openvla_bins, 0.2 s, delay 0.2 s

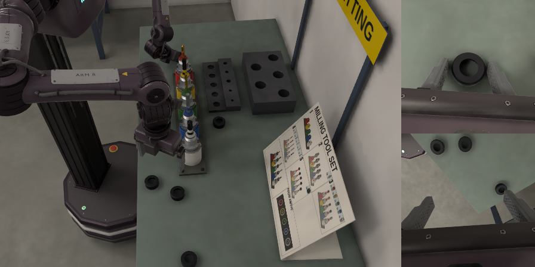R -108 70 1057, 0 63 78, 90 34 -28, 110. L -104 -361 1787, 41 -5 91, 83 43 -36, 61. Base. Camera 1174, -1 -63 -78

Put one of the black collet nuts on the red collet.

128 128 128 128 128 128 255 128 116 113 125 126 129 141 128 128 128
